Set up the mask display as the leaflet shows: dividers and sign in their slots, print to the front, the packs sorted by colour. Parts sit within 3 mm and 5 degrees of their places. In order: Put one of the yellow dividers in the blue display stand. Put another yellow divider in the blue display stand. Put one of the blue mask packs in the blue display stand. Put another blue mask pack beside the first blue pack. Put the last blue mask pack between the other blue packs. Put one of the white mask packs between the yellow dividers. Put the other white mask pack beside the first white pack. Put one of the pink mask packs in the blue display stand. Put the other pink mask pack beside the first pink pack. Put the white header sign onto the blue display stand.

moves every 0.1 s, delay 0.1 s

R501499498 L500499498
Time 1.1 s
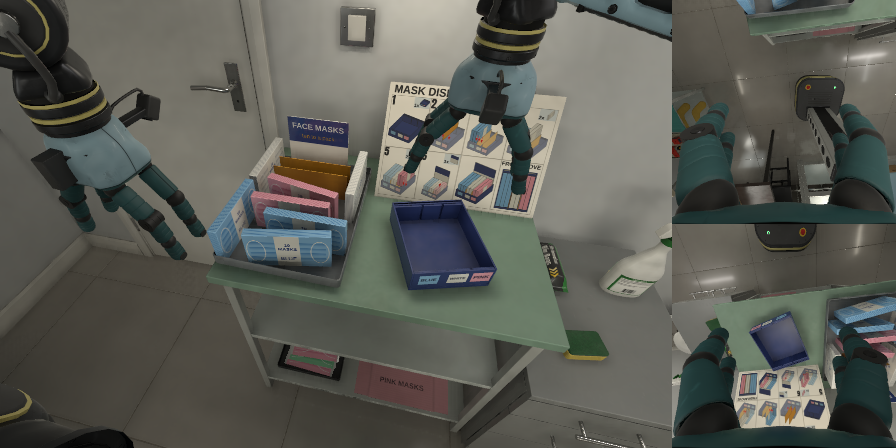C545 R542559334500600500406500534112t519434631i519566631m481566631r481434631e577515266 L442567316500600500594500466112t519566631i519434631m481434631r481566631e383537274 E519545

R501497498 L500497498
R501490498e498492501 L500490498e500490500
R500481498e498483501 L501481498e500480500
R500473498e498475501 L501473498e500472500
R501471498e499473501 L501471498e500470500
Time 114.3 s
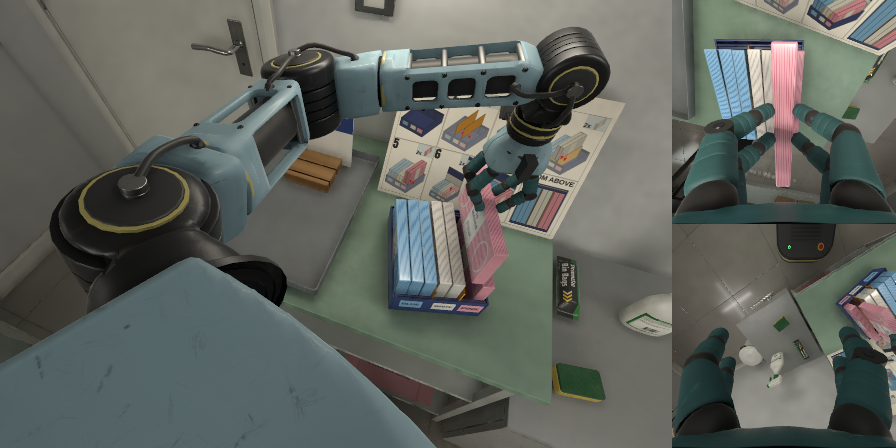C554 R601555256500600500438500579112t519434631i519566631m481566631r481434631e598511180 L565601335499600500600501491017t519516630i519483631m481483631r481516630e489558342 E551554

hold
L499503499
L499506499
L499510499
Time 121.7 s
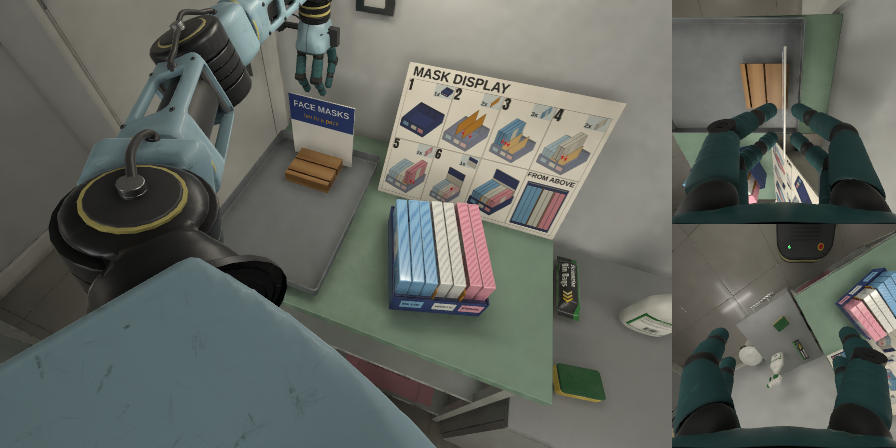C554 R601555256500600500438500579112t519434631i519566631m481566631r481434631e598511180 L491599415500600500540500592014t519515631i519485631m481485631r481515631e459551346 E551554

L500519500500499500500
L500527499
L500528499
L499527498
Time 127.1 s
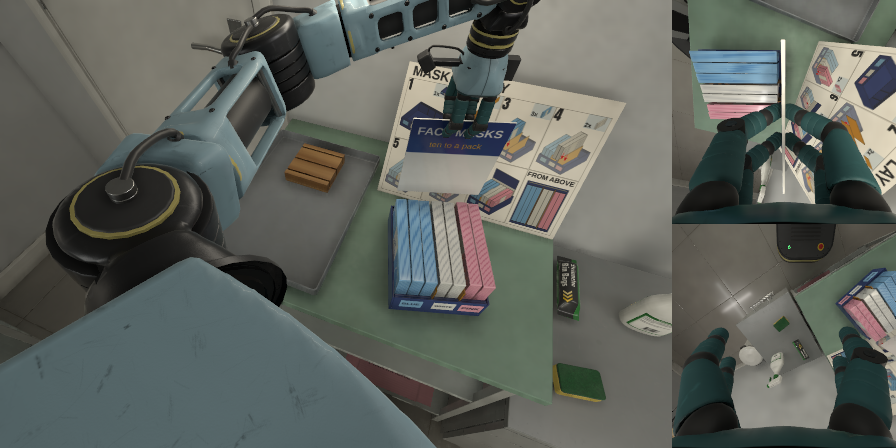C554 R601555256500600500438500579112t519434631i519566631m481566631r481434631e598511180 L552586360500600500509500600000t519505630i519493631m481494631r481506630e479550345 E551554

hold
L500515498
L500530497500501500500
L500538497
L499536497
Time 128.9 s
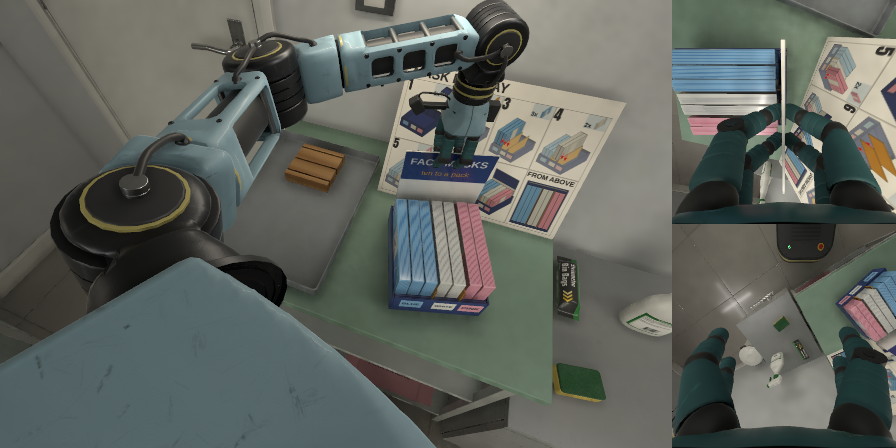C554 R601555256500600500438500579112t519434631i519566631m481566631r481434631e598511180 L553606360500600499510501600000t519505630i519493631m481494631r481506630e478558345 E551554

L499522499
L499512498501501499500
L499504498
hold
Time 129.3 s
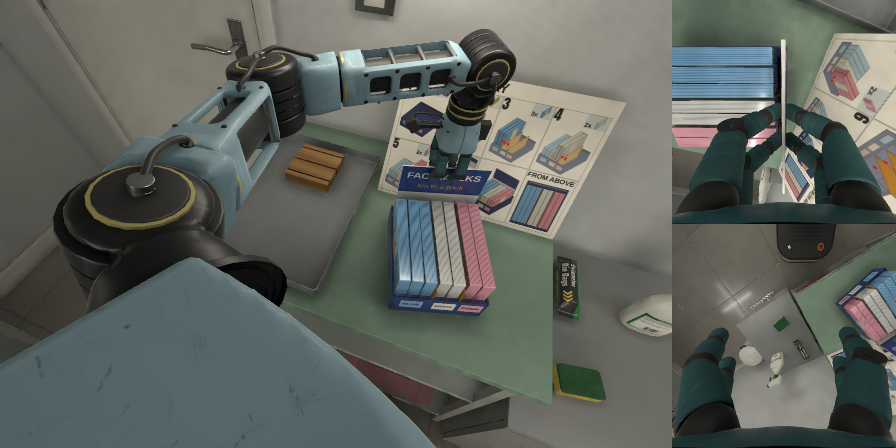C554 R601555256500600500438500579112t519434631i519566631m481566631r481434631e598511180 L553613360500600500510500599000t519505630i519493631m481494631r481506630e477560344 E551554

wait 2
Lt500481489i500531478m500531478r500470479
Lt500493497i500512494m500512494r500489494
Lt500501500i500499500m500499500r500501500
Lt500503500i500497500m500497500r500503500
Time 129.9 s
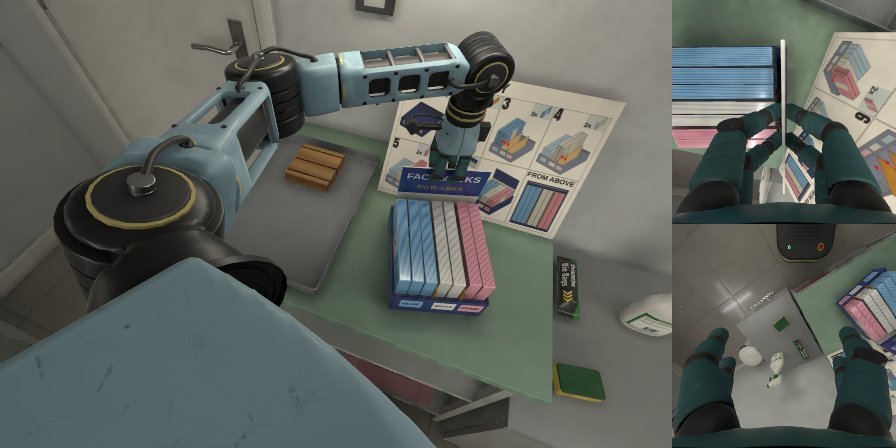C554 R601555256500600500438500579112t519434631i519566631m481566631r481434631e598511180 L553613360501600500511500599000t519506631i519493631m481493631r481507631e477561345 E551554

Lt500505500i500495500m500495500r500505500
Lt500507500i500494500m500494500r500506500
Lm500494500r500506500
Li500497500m500497500r500503500
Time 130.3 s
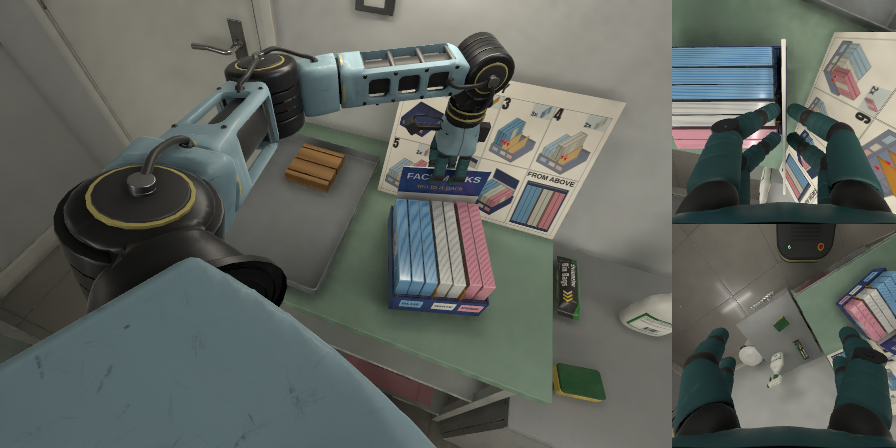C554 R601555256500600500438500579112t519434631i519566631m481566631r481434631e598511180 L553614360501600500511500599009t519512631i519487631m481488631r481512631e477561344 E551554

Li500499500
hold
hold
L499482499t500512500i500488500m500487500r500513500
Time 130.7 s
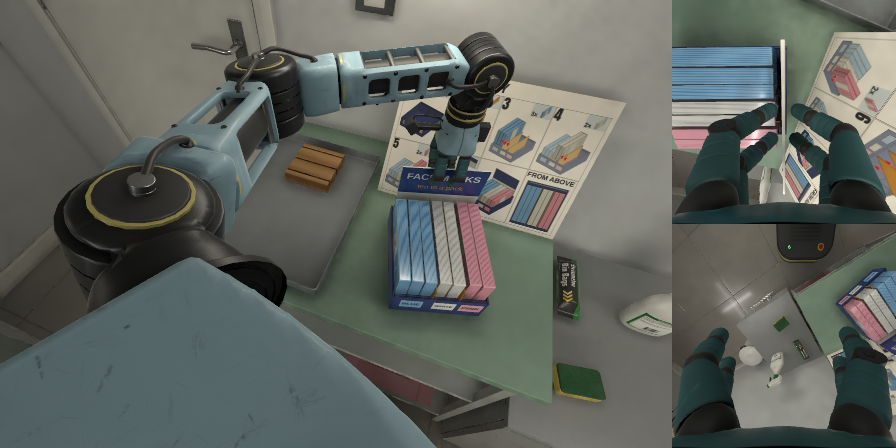C554 R601555256500600500438500579112t519434631i519566631m481566631r481434631e598511180 L553614360501600500511500599013t519515631i519486631m481486631r481514631e477561344 E551554

L498465499t500523500i500476500m500476500r500524500
L493449497i500478500
L486444494t500514500r500515500
L472449488
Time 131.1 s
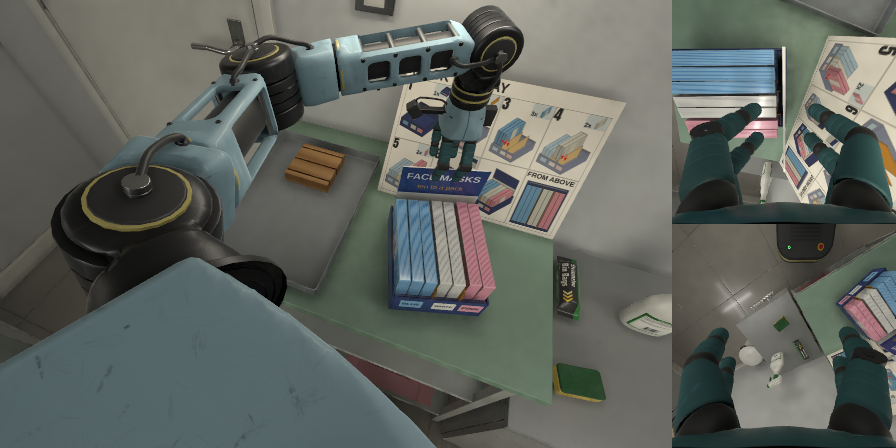C554 R601555256500600500438500579112t519434631i519566631m481566631r481434631e598511180 L552603359501600500511500599053t519535631i519466631m481466631r481534631e476558345 E551554

L460457484
L449468480
L444477479
L444484479
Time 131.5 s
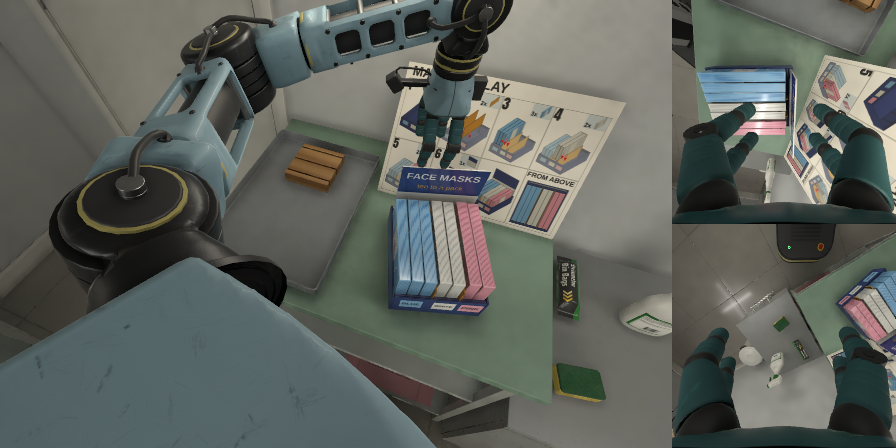C554 R601555256500600500438500579112t519434631i519566631m481566631r481434631e598511180 L540590355502600501511499599060t519538631i519463631m481462631r481538631e467553346 E551554

L450488481
L466492486
L481495491
hold
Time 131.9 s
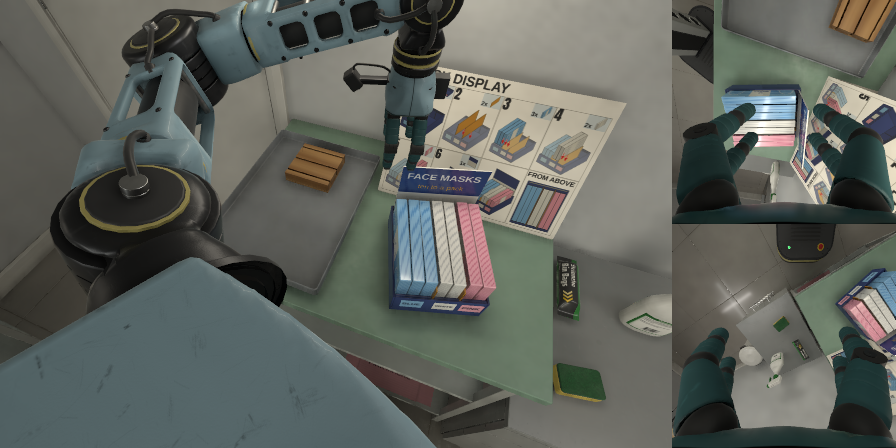C554 R601555256500600500438500579112t519434631i519566631m481566631r481434631e598511180 L525586350501600501511499599060t519538631i519462631m481462631r481538631e451551345 E551554

hold
hold
hold
hold
hold
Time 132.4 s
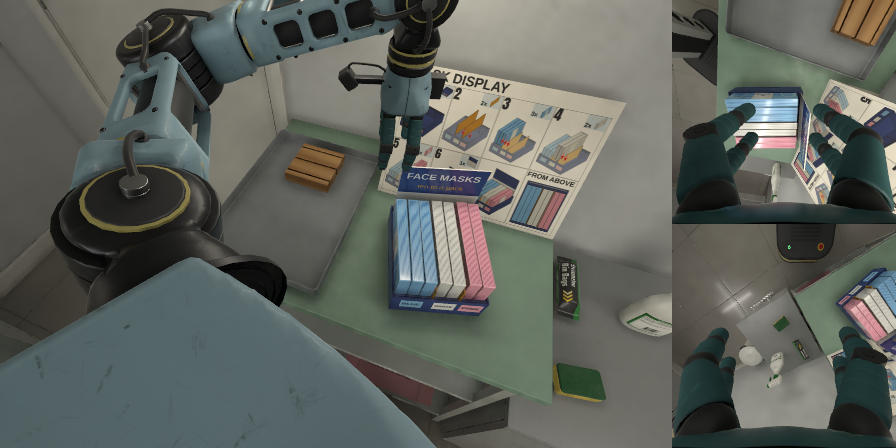C554 R601555256500600500438500579112t519434631i519566631m481566631r481434631e598511180 L525586349501600500511500599060t519538631i519462631m481462631r481538631e450551344 E551554

hold
hold
hold
hold
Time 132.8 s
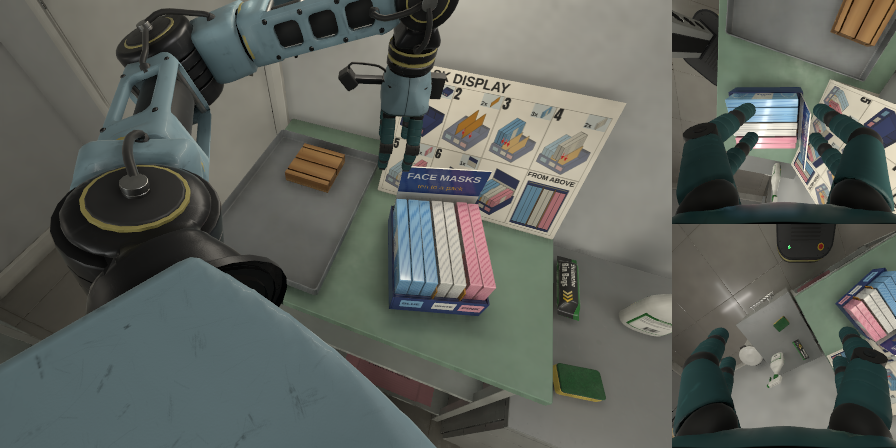C554 R601555256500600500438500579112t519434631i519566631m481566631r481434631e598511180 L525586350501600500511500599060t519538631i519462631m481462631r481538631e450551345 E551554

hold
hold
hold
hold
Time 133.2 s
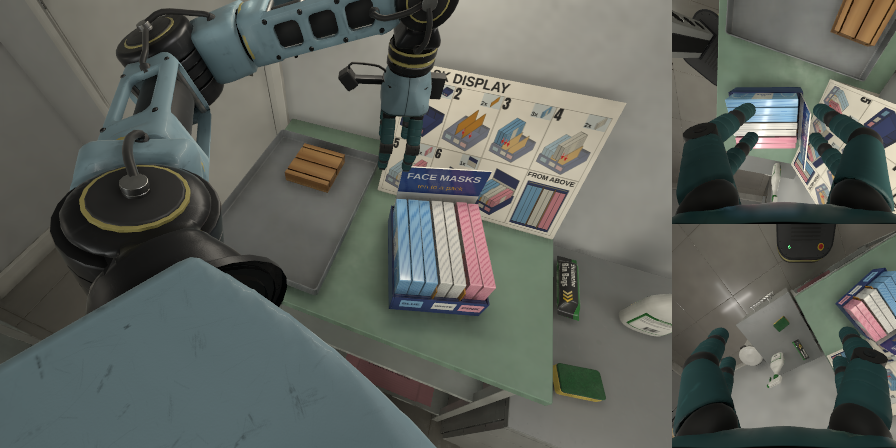C554 R601555256500600500438500579112t519434631i519566631m481566631r481434631e598511180 L525586349501600500511500599060t519538631i519462631m481462631r481538631e450551345 E551554

done
